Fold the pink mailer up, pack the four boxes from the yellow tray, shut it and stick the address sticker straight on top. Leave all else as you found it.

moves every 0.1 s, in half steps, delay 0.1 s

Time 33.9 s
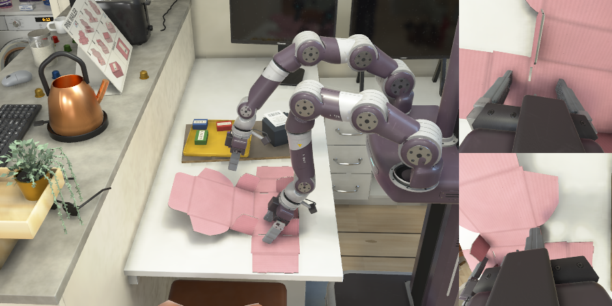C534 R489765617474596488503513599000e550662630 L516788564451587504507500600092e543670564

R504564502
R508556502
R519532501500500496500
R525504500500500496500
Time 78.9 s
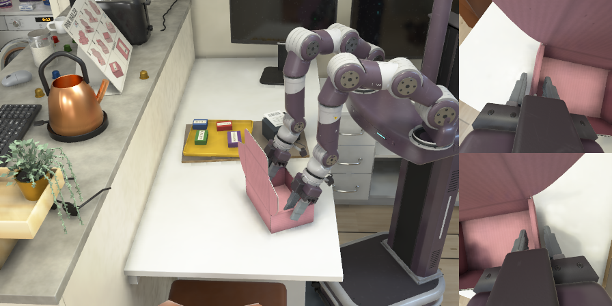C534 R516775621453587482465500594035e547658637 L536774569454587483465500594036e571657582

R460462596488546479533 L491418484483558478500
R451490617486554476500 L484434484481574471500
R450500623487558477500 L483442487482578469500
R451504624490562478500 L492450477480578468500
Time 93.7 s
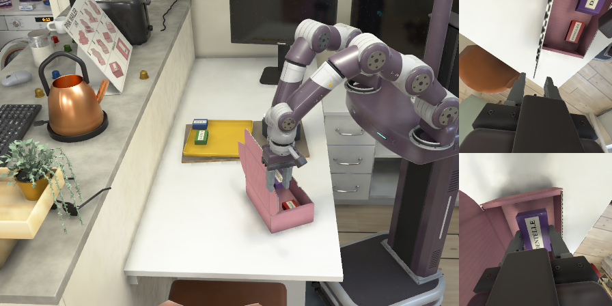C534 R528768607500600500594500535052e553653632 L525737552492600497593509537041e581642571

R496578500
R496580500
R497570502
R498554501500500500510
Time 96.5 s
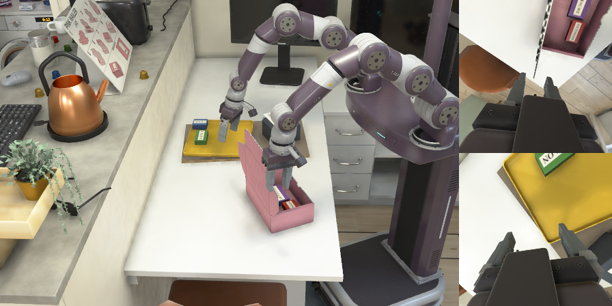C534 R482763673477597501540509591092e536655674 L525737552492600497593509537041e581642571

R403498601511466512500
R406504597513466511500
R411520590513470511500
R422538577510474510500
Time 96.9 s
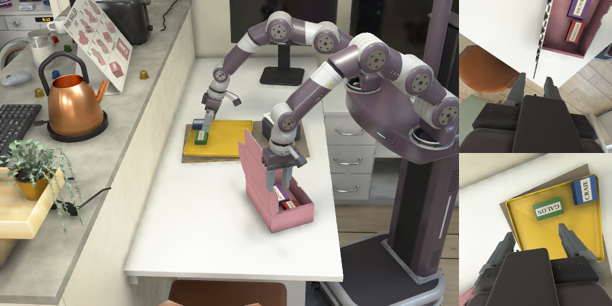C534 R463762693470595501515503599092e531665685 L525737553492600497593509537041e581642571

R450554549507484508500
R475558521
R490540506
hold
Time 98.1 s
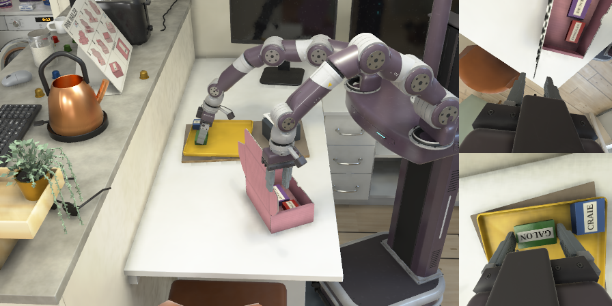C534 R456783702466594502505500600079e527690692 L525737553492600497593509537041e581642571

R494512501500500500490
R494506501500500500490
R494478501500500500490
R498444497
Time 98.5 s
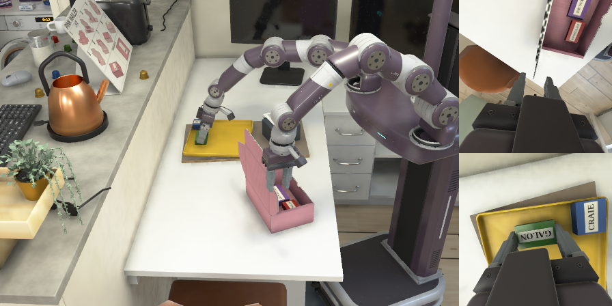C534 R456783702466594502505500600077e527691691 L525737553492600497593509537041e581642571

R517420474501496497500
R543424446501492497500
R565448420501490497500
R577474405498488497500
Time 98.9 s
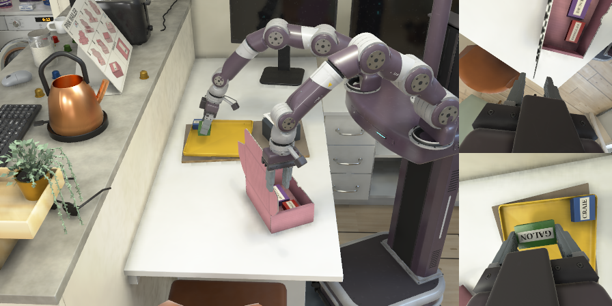C534 R462767694465594502502499600077e529673688 L525737552492600497593508537041e581642571

R583488400500488496500
R583490400500488496500
R583488403501488497500e535426436 Le513490495
R577484405499486498500e540434436
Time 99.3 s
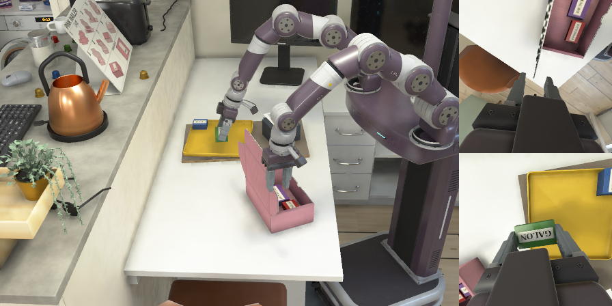C534 R481764673466594499493499600077e536656677 L525737552492600497593508537041e581642571

R575484400497486499500e557448438 Le515488494
R578488398495486498500
R584488397494486497500
R584488397495486496500
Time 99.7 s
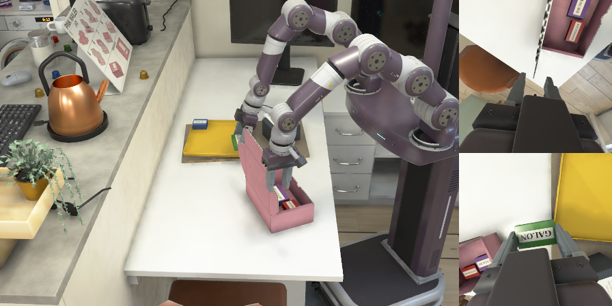C534 R498760652466594494483501599077e544647665 L525737552492600497593508537041e581643571

R580490395494484494500
R573492390494484494500
R545502380500486488500
R517512371508488482500e554534433
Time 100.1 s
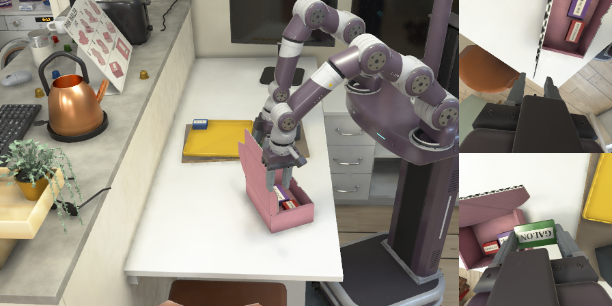C534 R515757629470595488473504596077e553641652 L525737552492600497593509537041e581643571

R493520366507488492500e559558439
R481522350505488504500e575576437
R486540370508490507500e529552405
R492548408e518550423
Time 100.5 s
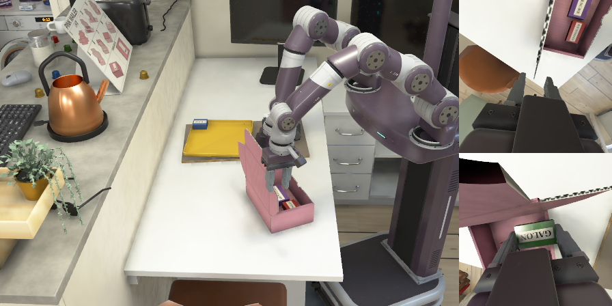C534 R514762609470594484467505594077e552645639 L525737553492600497593509536041e581642571

R497542437e510538444
Re510526465
R496508489501498497500e513500486
Re512492493
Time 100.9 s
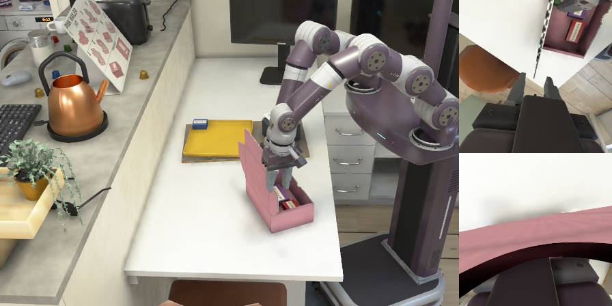C534 R514767600470595488465501594077e553653630 L525737552492600497593509537041e581642572

Re512492493
Re513492490
R493502499e511494491
R489500497
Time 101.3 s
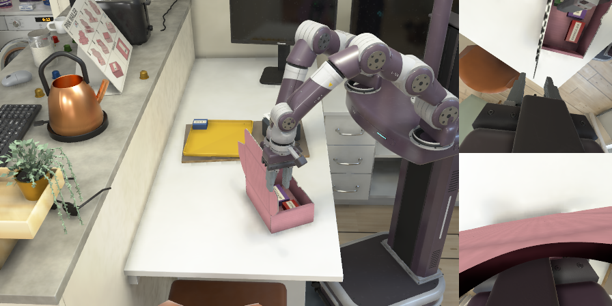C534 R514767600470595488465501594077e553653630 L525736552492600497593509537041e581642571

hold
R495512498501500502500
R500538500506502506500
R498556497506504510500
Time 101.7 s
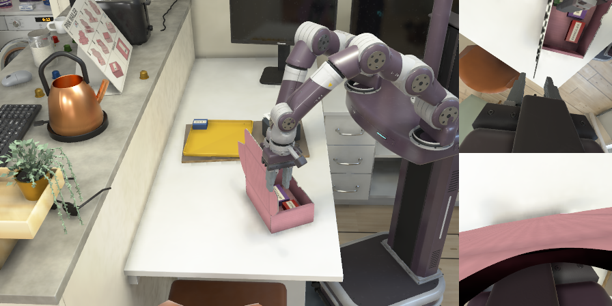C534 R514769600470595489465500594077e552654630 L525737553492600497593509537041e581642572

R497568495501502511500
R498576497497500506500
R499568498
R498550501498500501510
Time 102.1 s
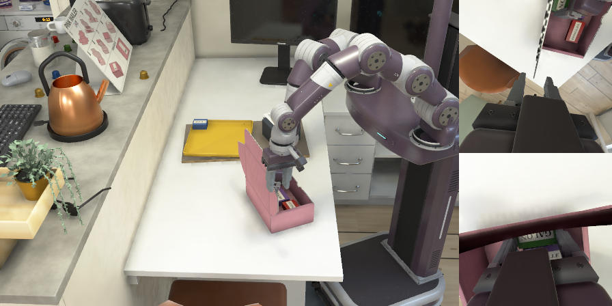C534 R514783600465593490466497594077e552667626 L525737552492600497593509537041e581642571

R498526501498500501509
R498518501
hold
hold
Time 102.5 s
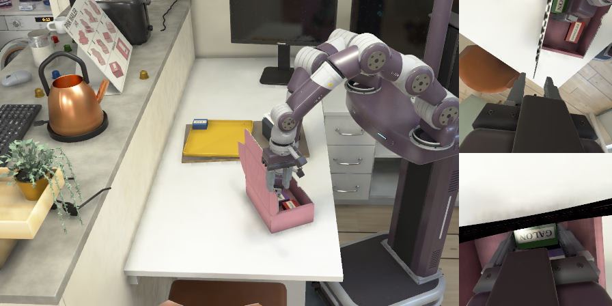C534 R514788599464593490466497594086e552673625 L525737552492600497593509537041e581642571

hold
R497496499
R497468499
R497436502
R498404504495498507500
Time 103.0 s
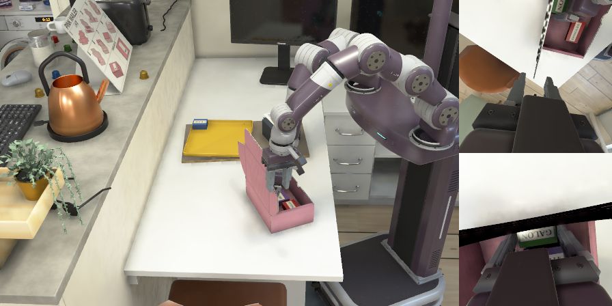C534 R514783599464593489466498594086e552670626 L525737552492600497593509537041e581642571

R498392517488498511476e557406544 Le512486493
R507410556491502508500e557418564 Le510486494
R511440597497508502500
R512466619499510498500
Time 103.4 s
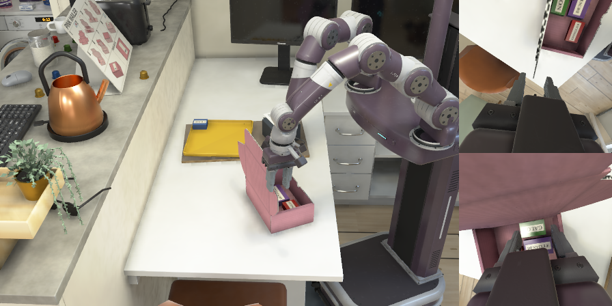C534 R515762607458589484466501594062e560653636 L525736552492600497593509537041e581642571

R506484628499510494500
R484494626500510488500
R460500624501510486500
R439508620505512488500
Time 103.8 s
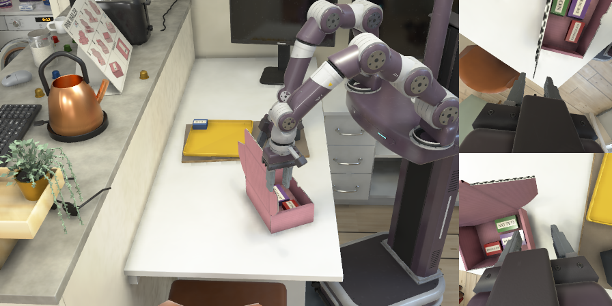C534 R514757632462591486473503596062e564646654 L525736553492600497593509537041e581642571

R429510614508514493500
R426510613508514498500
R429510609507514501500
R439508595507512501500
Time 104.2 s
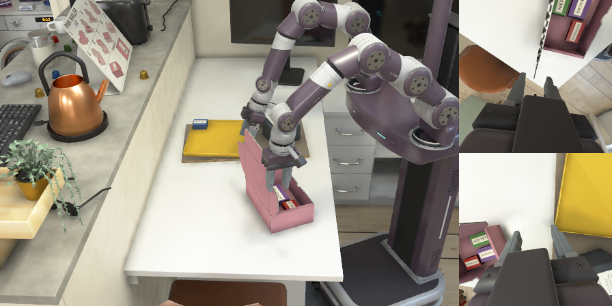C534 R499758656465593493482501598062e552646666 L525737552492600497593509537041e581642571

R446506579505510502500
R449506568505510502500
R455504555504508502500
R467506544503506501500
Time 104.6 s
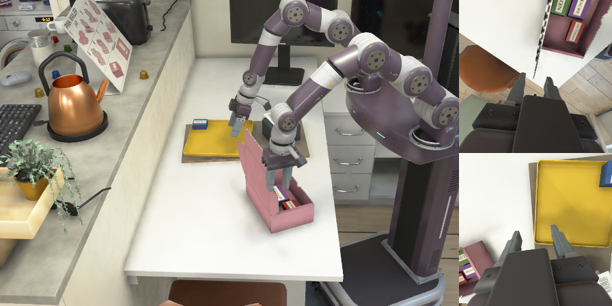C534 R489758671464593498489498599062e542647674 L525737552492600497593509537041e581642571

R472504536
R473504534502504499500
R471502535502506499500
R470502533
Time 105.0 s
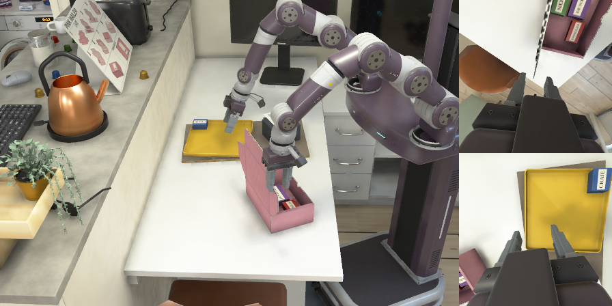C534 R484759679463593499491498600062e539649679 L525737552492600497593509537041e581642571

R465504543502506499500
R446506572500508500500
R432506599498508504500
R425508611496508505500
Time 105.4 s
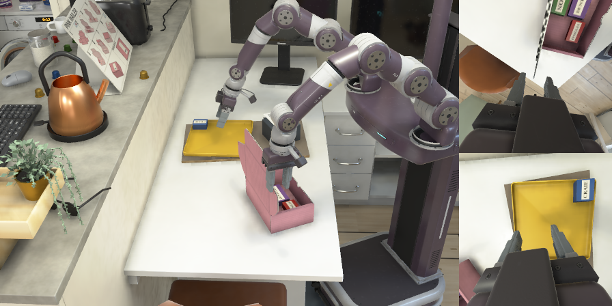C534 R475759691463593501496497600062e536653685 L525737552492600498593509537041e581642571

R422508611496508505500
R420506610497510506500
R421512604498510505500
R426530597500510504500
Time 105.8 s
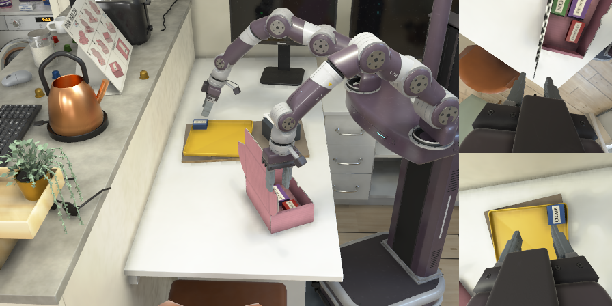C534 R459759714461592501503500600062e533666697 L525737553492600497593509537041e581642571

R437548579500508504500
R459562546
R478558517
R484534504
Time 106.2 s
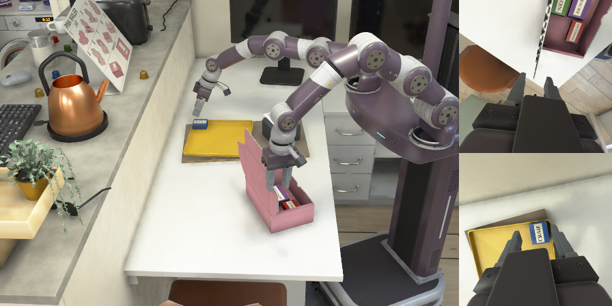C534 R451769727460592502507501600062e531690704 L525737553492600497593509537041e581642571

R488514502
hold
hold
R493530504
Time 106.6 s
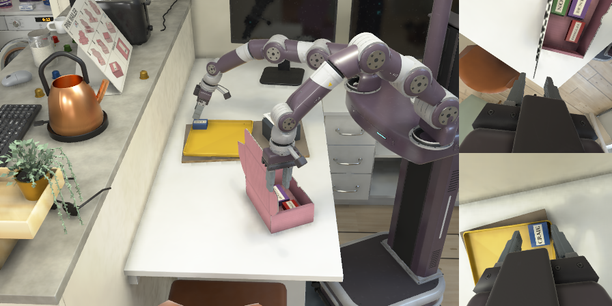C534 R450771727459591503507500600062e531694704 L525737552492600497593509537041e581642571

R498554504500498500500
R495562503
R489552504500500500460
R489536504500500500460
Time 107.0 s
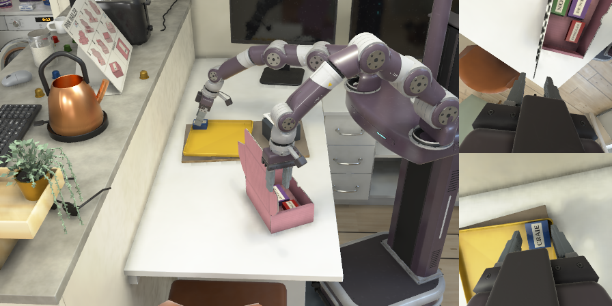C534 R452779727459591502506500600062e531699705 L525737553492600497593509537041e581642571

R489518504500500500460
R489518504500500500490
R488512502499500498490
R489484501499500498490
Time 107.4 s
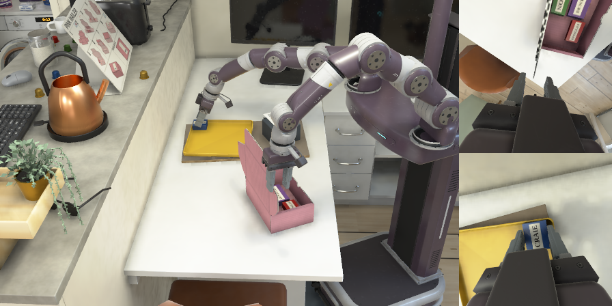C534 R452781727459591503507500600049e531702705 L525737552492600497593509537041e581642571

R492450498
R512424473499496498500
R537426440498494497500
R557448410498492488500
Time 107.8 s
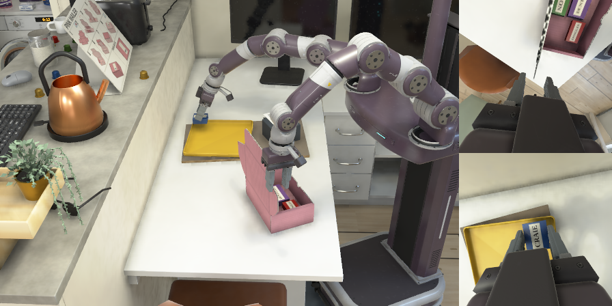C534 R454769723459591502505500600049e530688704 L525737553492600497593509537041e581642571

R568478393495490480500
R570494389493490476500
R570496389494490473500
R571494386495490475500
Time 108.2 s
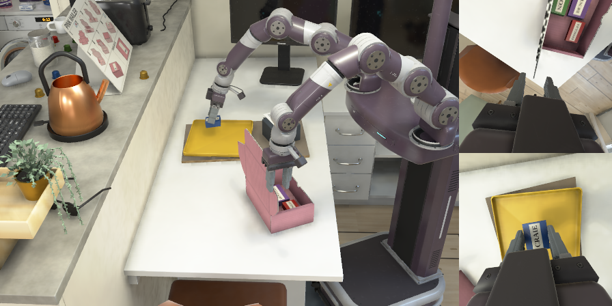C534 R469764701470595497499502600049e532665694 L525737552492600497593508537041e581642571

R573494385498488476500
R573494385500488484500
R571494386502490492500
R570494389504490495500
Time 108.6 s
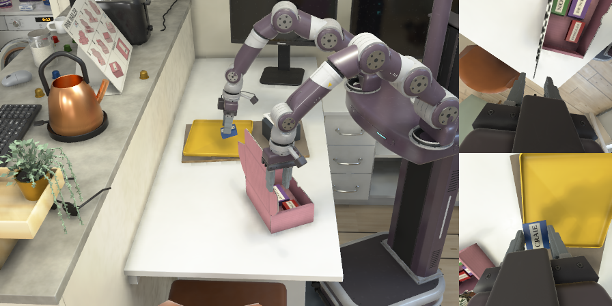C534 R486762677482598496492503600049e535655681 L525737552492600497593508537041e581642571

R572492388505488497500
R572494388504488500500
R571494386504490500500
R571492386504490500500
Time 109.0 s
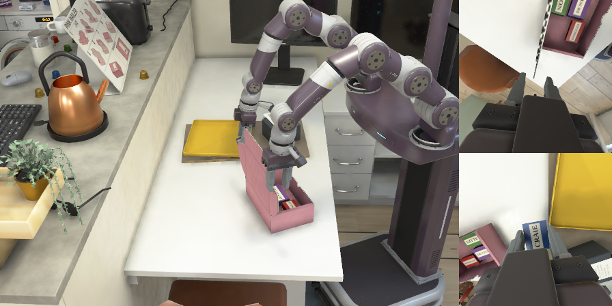C534 R502760654483598499484498599049e542646665 L525737552492600497593508537041e581642571

R570492384507488501500
R563494379505488502500
R552498376504488502500
R533500371499490507500e549498412 Le512490493
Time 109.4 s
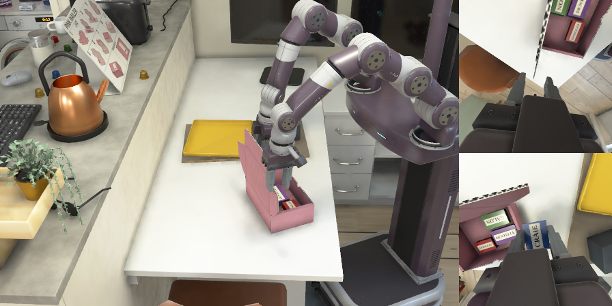C534 R516758629480598503477492597049e551642647 L525737552492600497593509537041e581642571

R519502367495490512500
R513502364492488514500
R510502363489488513500
R510506368488490511500
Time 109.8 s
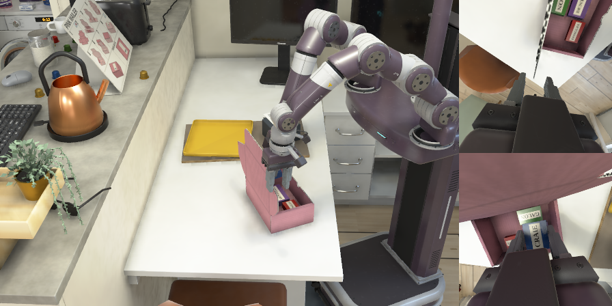C534 R521758601472596499470492595049e559645631 L525737552492600497593508537041e581642571

R509512378488492511500
R504532417486494512500
R500546459487496510500
R499536487490498503500
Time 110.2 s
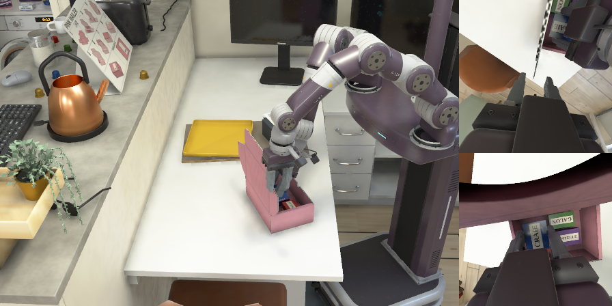C534 R523762581464593490466497594049e564653620 L525737552492600497593509537041e581642572

hold
R497502499498500501500
R497502499
hold
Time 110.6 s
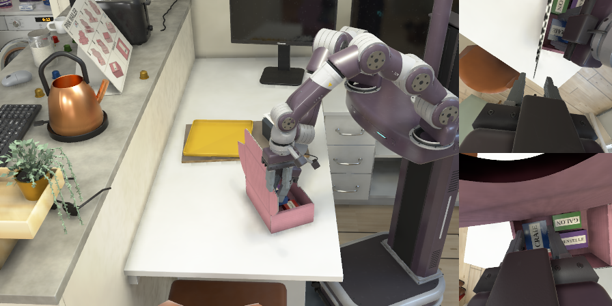C534 R524765579463592487465499594049e564656619 L525737553492600497593509537041e581642572

R496508500
R497530502
R498554504498500501500
R499572503
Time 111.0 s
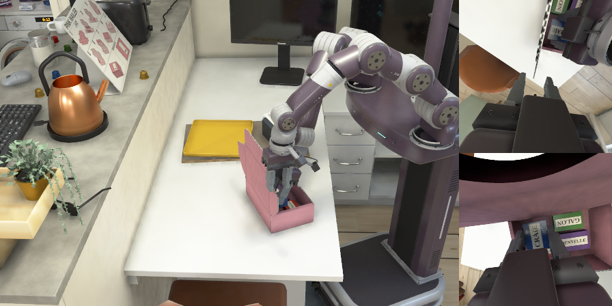C534 R523769580463592487465499594049e564658619 L525737552492600497593509537041e581642571

R499576503
R499566503
R498550501498500501510
R498528501498500501509
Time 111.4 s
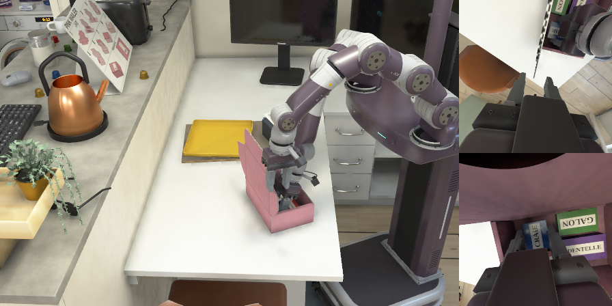C534 R523783580462592486465500594049e562670617 L525737552492600497593509537041e581642571

R498512501
hold
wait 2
R498498501
R501472502
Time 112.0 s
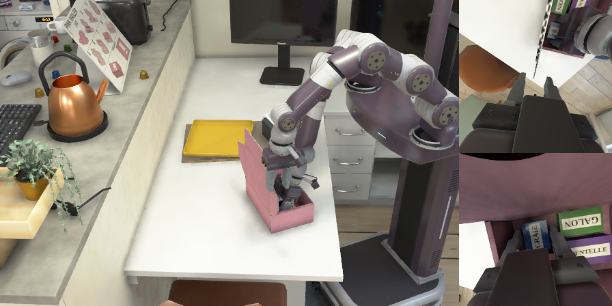C534 R523785580462591486465500594058e563674617 L525737552492600497593509537041e581642571

R504440502
R503416505502498499500
R502406512504492500482
R494412533512476498500
